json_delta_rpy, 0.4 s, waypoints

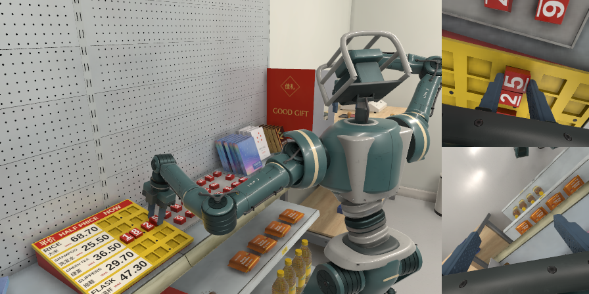R 347 -231 1262, 0 0 -100, 0 100 0, 110. L 276 626 987, 17 18 -97, -83 -50 -23, 35. Base. Camera -777 798 1561, 89 -35 -30, -38 -92 -4

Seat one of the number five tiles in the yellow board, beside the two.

{"right": {"position": {"x": -0.1, "y": -0.1, "z": 0.0}}, "left": {"position": {"x": 0.9, "y": 1.9, "z": -6.1}, "rotation": {"roll": -3.2, "pitch": 0.6, "yaw": -0.4}, "grip": 0.22}, "base": {"forward": -0.1, "left": -0.1, "turn_left": 0.0}}
